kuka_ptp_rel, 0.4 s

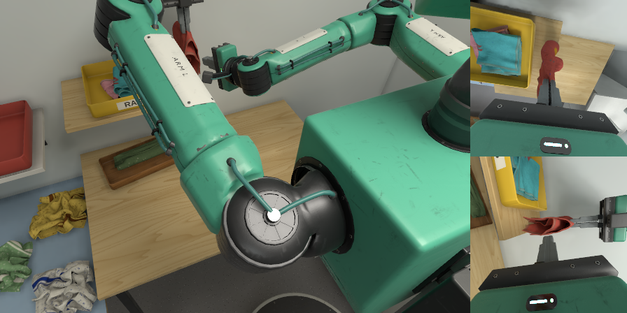R joints 92 9 -101 103 12 -77 8, 663 125 449, 93 25 -26, 25 7 97, 0. L joints 110 13 -111 47 115 -91 31, 779 151 499, 1 0 -100, 0 -100 0, 2. Torso joints 905. Base. Camera -93 360 921, 62 -26 -74, -39 -92 1

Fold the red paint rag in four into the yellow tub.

L: PTP_REL {A1 -0.09, A2 -0.13, A3 0.02, A4 -0.32, A5 -0.02, A6 -0.05, A7 -0.16}
L: GRIP(0.0)
